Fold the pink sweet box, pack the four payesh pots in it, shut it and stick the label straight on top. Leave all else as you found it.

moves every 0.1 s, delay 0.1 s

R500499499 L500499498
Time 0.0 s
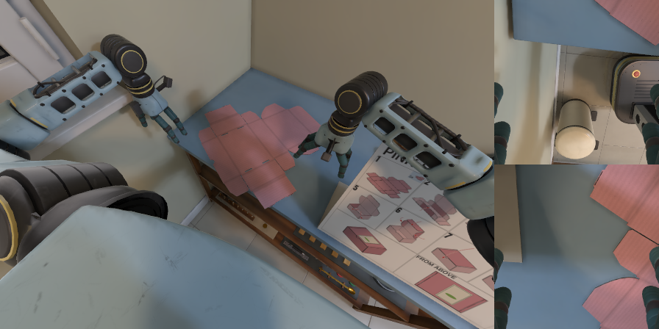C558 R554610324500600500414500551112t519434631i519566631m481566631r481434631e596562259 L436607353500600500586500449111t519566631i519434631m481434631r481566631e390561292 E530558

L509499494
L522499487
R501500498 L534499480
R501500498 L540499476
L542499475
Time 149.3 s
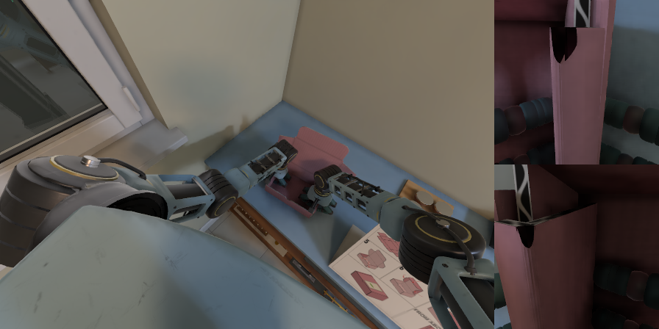C558 R572683316510599493420512558024t519479607i519519605m481519605r481481607e580582261 L530683347493600506419491558022t519518607i519480606m481480606r481517607e481603295 E530558

R501493499500501500500t500500502i500514508m500515508r500498502 L504493497502501503500i500488506m500487506
R500484500499501499500t500502501i500513507m500513507 L503484498502501503500i500488506m500488506r500502501
R500481500m500512505e509485504 L501482498502500503500
R500485499499500498500i500504501m500505501 L500485498i500497500m500497500
Ri500498497m500503499 L499491498i500505497m500504497
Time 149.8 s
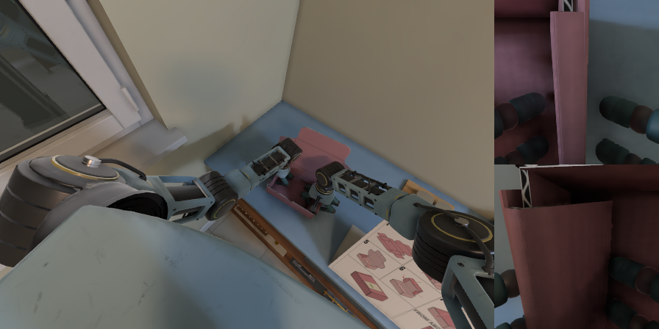C558 R571678315510599492420513559036t519478609i519529613m481530614r481477609e583579260 L530678346489599508420487558035t519522609i519471613m481471613r481522609e480603293 E530558

Ri500497497m500500498 Li500506496m500506496
Rm500498497 Lm500505497
Ri500500501m500497497
Ri500501501
Rm500499500
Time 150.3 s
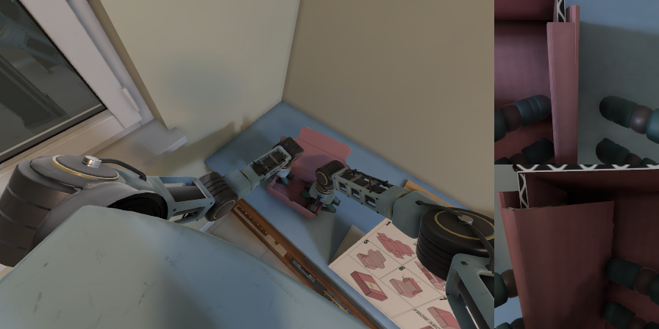C558 R572678315511599492420514558033t519477610i519527611m481527611r481477609e584577261 L530677346488599508420486558030t519522609i519476609m481476609r481522609e481603293 E530558

R499499498t500504497i500493496m500494498r500506497 L498499498i500501500
R499498497t500507495i500487493m500489495r500510494 L497498497
R499498497t500508495i500486493m500488494r500512494
Rt500504498i500494497m500494497r500506497
Rt500505500r500505500
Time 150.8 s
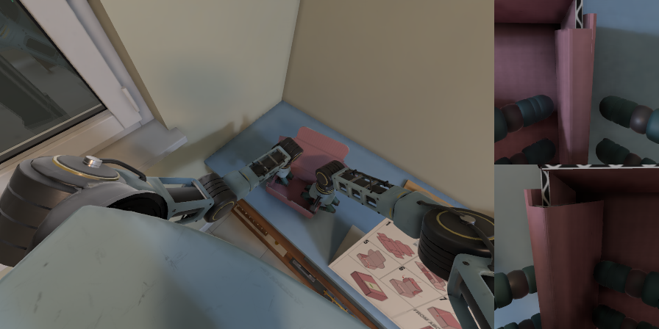C558 R571677315511599492420514558017t519483607i519517607m481517607r481485605e584577261 L530677346488599508420486558029t519522609i519477609m481477609r481522609e480604292 E530558

Rt500494502i500507503m500507503r500490505
Ri500508503m500508503r500488505
Rt500493502i500508503m500508503r500487505
Rt500497501i500503501m500505502r500494502
Ri500499500r500500499
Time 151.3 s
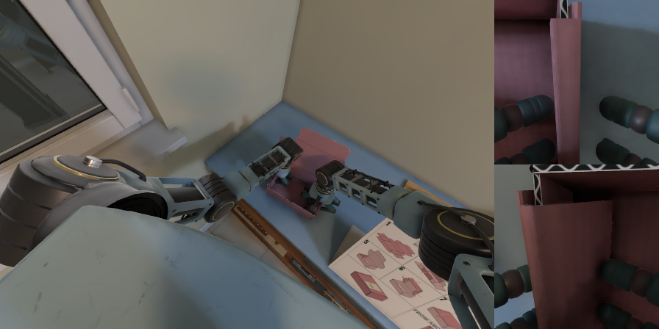C558 R571677315511599492420514558029t519478609i519524609m481524609r481475610e584576261 L530677346488599508420486558029t519522609i519477609m481477609r481522609e480604292 E530558

Rr500503499
Rt500504500i500501500m500498500 L500498499
R501499499506499498500i500501500m500497499r500505500 L502490496498500497500
R502497500513499495500r500505500 L504479494496499494500
R503496501519498493500t500501499i500497499m500499499r500502499 L503468494494499491500
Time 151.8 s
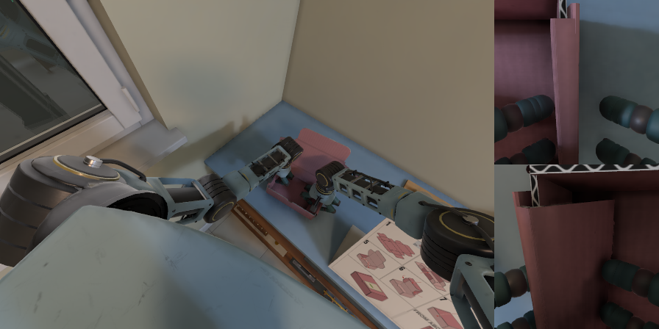C558 R572677315512599495420513559027t519481609i519524609m481525610r481478609e585576260 L530675345490599507419488558029t519522609i519477609m481477609r481522609e480604292 E530558

R503496500521498492500t500505497i500489495m500492496r500507495 L501462496493499491500
R503495500522498492500t500508494i500484490m500487492r500512491e519496489 L493467503495500493500
R502495501522498492500i500486492e517501487 L485477509
R503495502522498492500t500506498i500492497m500493496r500508497 L485489509
R502496502522497492500t500504499i500497501m500500501r500502501 L490497505
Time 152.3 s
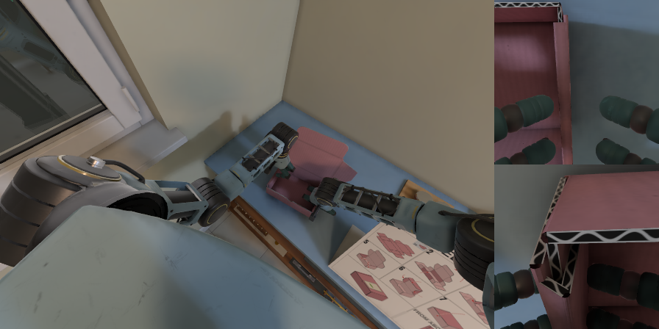C558 R574675316524594524420505559009t519487606i519512603m481513604r481489603e593573257 L529663346500600501418499558029t519522609i519477609m481477609r481522609e476606291 E530558

R501497501516498494500t500502501i500501504m500502503r500499504 L495501502499500500500
R500498500510499497500t500500502i500502504m500503503 L498501500
Rr500498503
Rt500501501m500502502
Rt500501501m500502502
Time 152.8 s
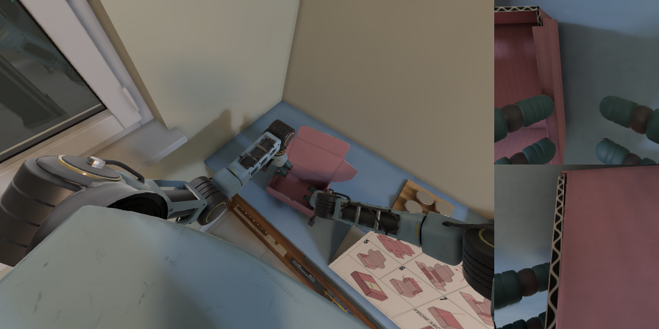C558 R574674317529587540419500558009t519488608i519513607m481515606r481489606e596574254 L527663347500600500418500558029t519522609i519477609m481477609r481522609e474607292 E530558

Rr500499501
Rt500503498i500496497m500498499r500502499
R500500499t500506495i500491493m500492495r500507495
Rt500509493i500486489m500487491r500513491
Rt500508494m500488491r500512491
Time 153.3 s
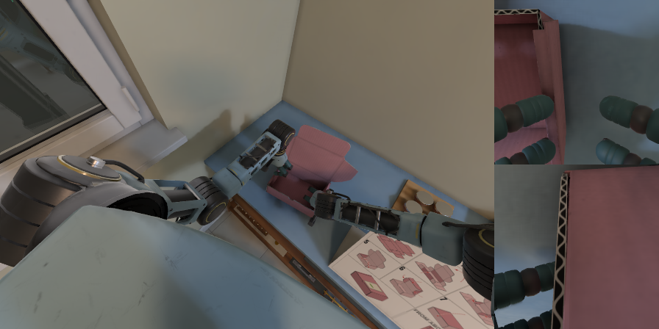C558 R575674317529587541419500558004t519490607i519511605m481513606r481491606e596574253 L527663347500600500418500558029t519522609i519477609m481477609r481522609e474607292 E530558

R500501499m500491494r500509494
hold
R500502499i500489491m500492495r500508495
Ri500488490
hold
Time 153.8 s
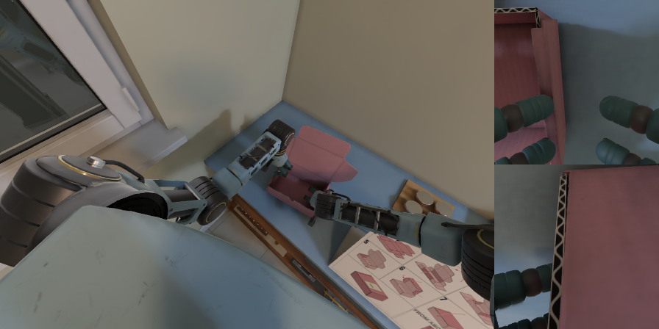C558 R575675317529587541419500558003t519491607i519510605m481512605r481492605e596575253 L527663347500600500418500558029t519522609i519477609m481477609r481522609e474607292 E530558

hold
L499505498501498500500
R499500499500499500500 L499511497501496500500
R500501499500498500500 L499514496
R501503500500496500500 L500514497
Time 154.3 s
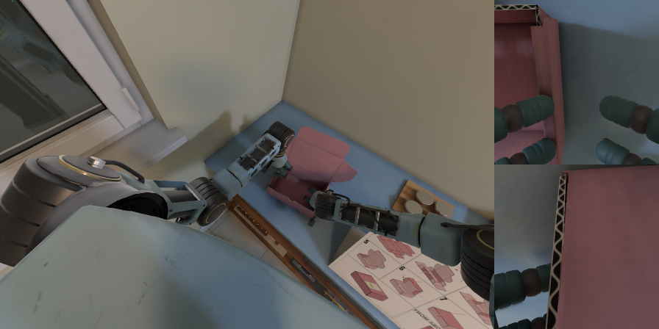C558 R575675317529587541418500558003t519491607i519510605m481512605r481492605e596575253 L527665347500600500417500556028t519522609i519478609m481478608r481522609e474607291 E530558

R502506500501497499500t500508494i500488488m500493496r500507496 L500514499500499500500
R502508501501497499500 L499515499i500497503m500498503
R502510502502498498500 L497515500
R502512502 Li500494506m500495506
R502513502501499499500 L497514501i500493507m500494507
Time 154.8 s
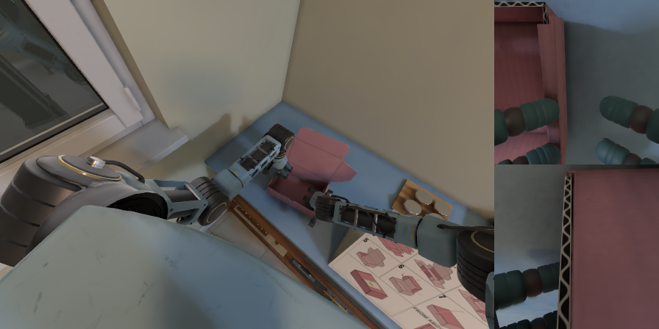C558 R576677319529585544417499555002t519492606i519510604m481511605r481492604e596576255 L529667348501600501416501555024t519522609i519481604m481481604r481522609e476607293 E530558

R503514503501500499500t500506496i500490495m500492495r500508495 Li500492508m500493508
R503516503e494514496 L497512501i500491509m500493509
R503517503501500499500e494516494 L496510501i500490510m500492510
R503519503e494518493 L496509501i500490510m500491510
R503520504501499498500e493518494 L497509501i500489510m500491510
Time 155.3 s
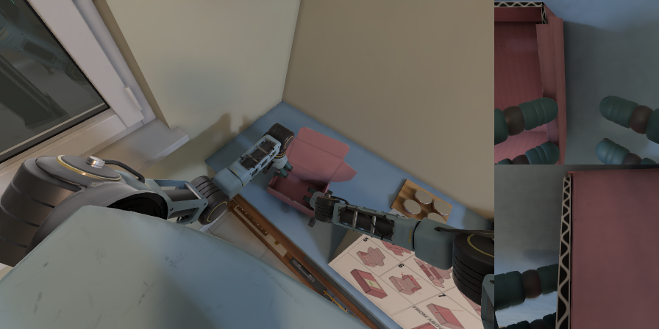C558 R576677320529584546417499555002t519492605i519510603m481511603r481492603e596578255 L529666349502600501416501555026t519522609i519480606m481480607r481522609e476607294 E530558

hold
R502503504499500500500e500500500 L502503504499500500500i500490508m500492508
Lm500492507
Li500490507
hold
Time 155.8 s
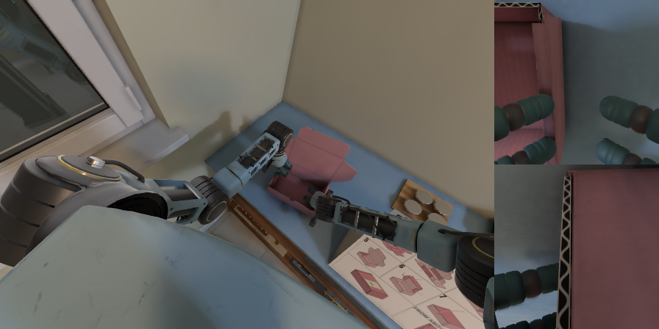C558 R576677320528585545416499555003t519491605i519510604m481511604r481492603e597579253 L529665349503600500416503555029t519522609i519477611m481477611r481522609e476607294 E530558

Li500491505m500493504
Ri500491496m500493496r500508496 Li500492504
Rt500504499i500495499m500497499r500505499 L502510500501499503500m500494502
Rt500502499i500497500m500499500r500502500 L501512498501499504500i500493503
R501506503500500500500t500502500i500498501m500501501r500501501 L501514498501499504500
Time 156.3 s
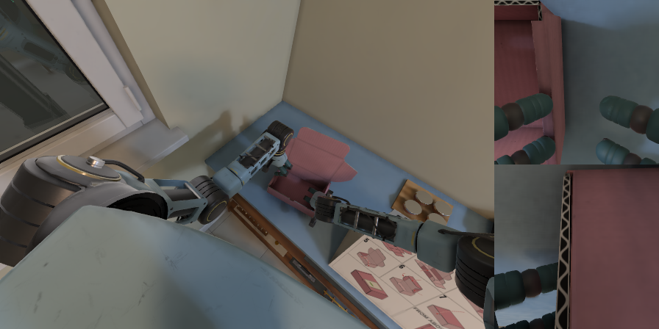C558 R576677320529584546416499555003t519491606i519510604m481511605r481491604e597579253 L529665349502600500416502554029t519522609i519477611m481477611r481522609e476606294 E530558

R501508503t500501500i500499501m500501501r500500501 L501515499i500493503m500494502
R502510503t500501501i500500502m500502502r500500502 L500514499m500494503
R502511503t500500501i500500502r500499502
R501511503m500502501
R501511503i500500501 Li500491506
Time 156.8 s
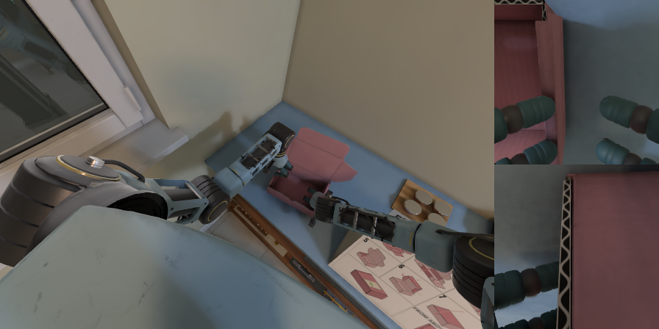C558 R576678320528584545416499555006t519490607i519512606m481514606r481490606e596579253 L529666349501600500416500554028t519522609i519478608m481478608r481522609e476606294 E530558

R501511503i500500501m500502501r500499501 Lm500493505
hold
Ri500500501r500499501 Li500490507m500492506
hold
hold
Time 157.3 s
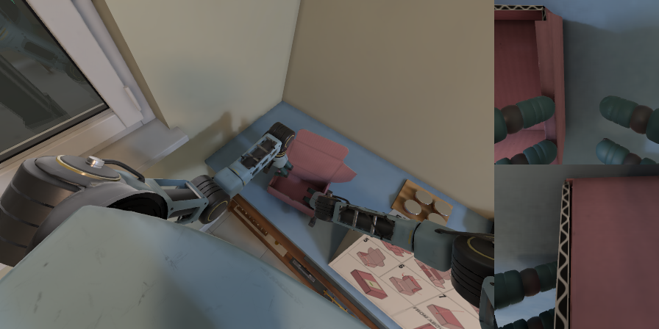C558 R576679320527586544416499555007t519490608i519512608m481516607r481489607e596580253 L529666349501600500416500554028t519522609i519478608m481478608r481522609e477606294 E530558

hold
Li500490508m500492507
R502510503t500500501 Li500489508
R502512504504500497500t500501500 L500513500
R502514504t500498500i500502500m500502500r500498500 Li500489508m500491507
R503516504t500496499i500504500m500504500r500496500
R503517504504501497500t500490500i500509500m500508501r500491500
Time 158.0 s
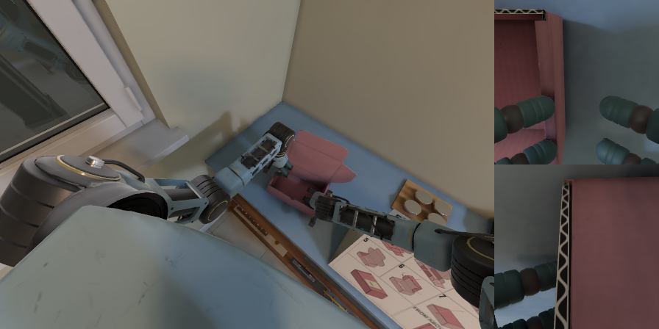C558 R576679320527586544416499554007t519489608i519513608m481516607r481489607e596580253 L529666349501600500416501554028t519522609i519478608m481478608r481522609e477606295 E530558

Rt500488501i500508501m500505501r500491501 Li500488508
Rt500492501m500503501 L500514499m500491507
R504516504505501495500t500497501i500503501m500501501r500496501 L500516499
R504514504505501495500 L500518499i500488509
R504511503504501496500 L500521499500500503500
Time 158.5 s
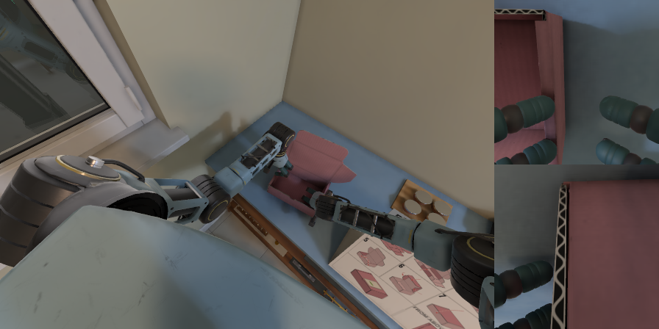C558 R576679320526586544416498554028t519477609i519521609m481522608r481479608e596580254 L530666349501600501416501554028t519522609i519478608m481478609r481522609e477606295 E530558

R504509503503501496500i500501500 L500522500
R502503504500500500500 L502503504499500500500i500487509
Li500486510m500489508
hold
Li500488507
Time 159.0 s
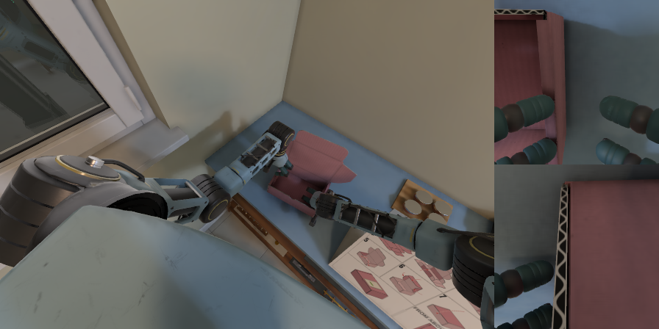C558 R576679320524587542416498554029t519478609i519522609m481522609r481478609e597579253 L529665349502600499416502554029t519522609i519477611m481476611r481522609e477606294 E530558

Lm500501499
Li500505496m500507495
Li500510493m500508494
R500503499501500499500 Li500511493
Lm500504496
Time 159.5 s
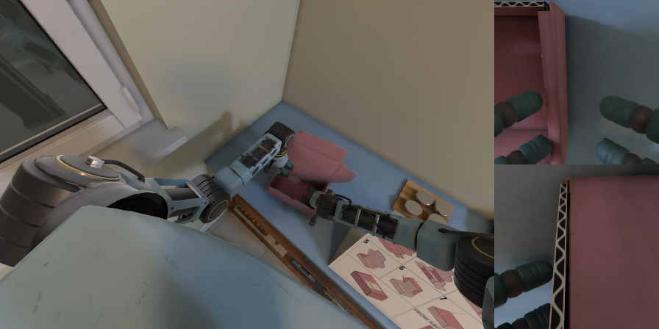C558 R575679319525587543416497554029t519478609i519523609m481522609r481478609e596579251 L529666348501600499416502554035t519522609i519471614m481474612r481522609e476606293 E530558

R500501500 L500500499i500504497m500504497
R500497500 L504497496
R500487499 L507493494i500503497
R500468499500500499500 L508485494i500502498m500500501
R500450498498500501500 L504476496i500501500m500499501
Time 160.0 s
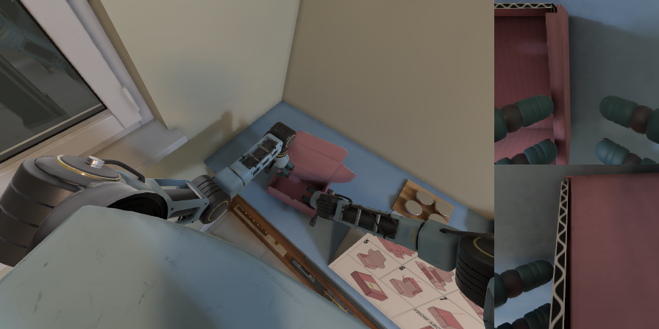C558 R575677319525587543416498554029t519478609i519523609m481522609r481478609e596578251 L530666347501600499416501554029t519522609i519477609m481479608r481522609e476606292 E530558

R500439495492500504500e523458499 L495464498i500500501
R499435493486500508500e521452500 L485456502i500499501
R499433491479500511500 L475454506501499501500
R499433489475499514500 L468455509
R498433488472499516500 L463457511501499502500
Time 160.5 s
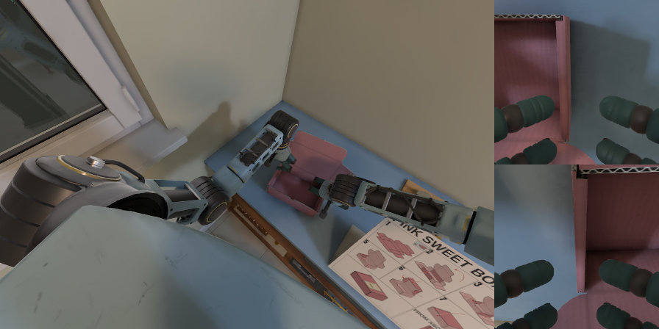C558 R575655317519593531416499554029t519478609i519522609m481522609r481478609e605562250 L528651347501600500416501553028t519522609i519478609m481478609r481522609e474607292 E530558

R497438489474499515500 L465462510
R497457492481499511500 L475474507
R497476495
L495495501500500501500
hold
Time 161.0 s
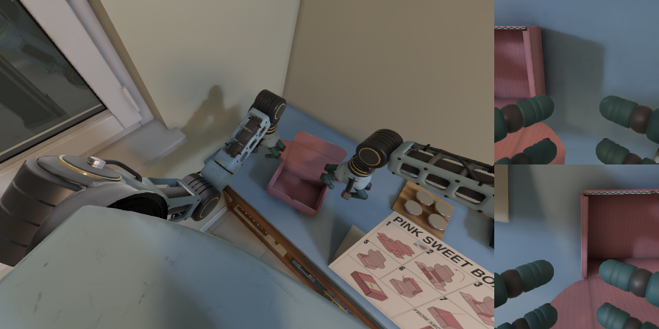C558 R575634313502600503416501553029t519478609i519523609m481522609r481478609e608552249 L516638351500600501415499553028t519522609i519477609m481478609r481522609e469607294 E530558

hold
L499500499
R499500499 E489499
E465495
E431490
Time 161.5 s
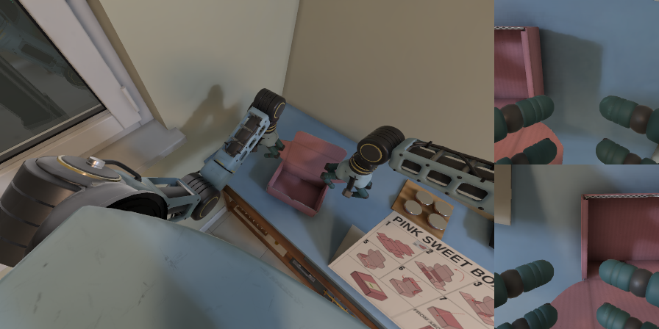C558 R574633313502600501415501553029t519478609i519523609m481522609r481478609e608551250 L515638351499600501415499552028t519522609i519477609m481478609r481522609e469607294 E530558

E399486
E375483
E364482
E368482
E386484
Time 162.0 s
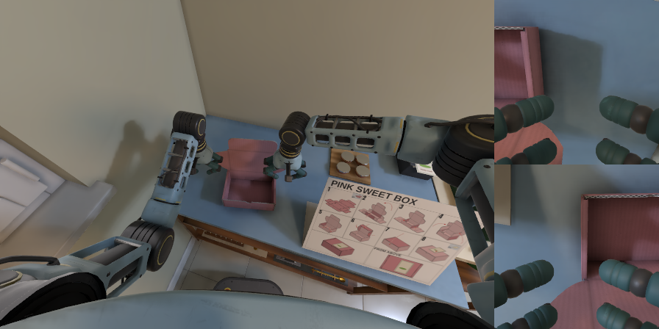C555 R532635336501600502401501511029t519478609i519523609m481522609r481478609e590553293 L463639344499600501401499510028t519522609i519477609m481478609r481522609e445608273 E504555

E416488
E451493
hold
hold
hold
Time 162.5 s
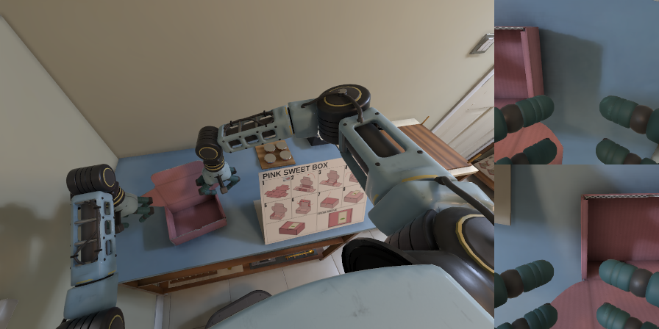C550 R477636336500600502408501461029t519478609i519523609m481522609r481478609e549554328 L413640310499600500408499460028t519522609i519477609m481478609r481522609e432609239 E475550

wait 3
Lt500501501i500499501m500499501r500501501
Lt500507509i500493509m500493509r500507509
Lt500521519i500478520m500478520r500522520
Lt500534521i500464521m500464521r500536521
Lt500533514i500467515m500467515r500533515
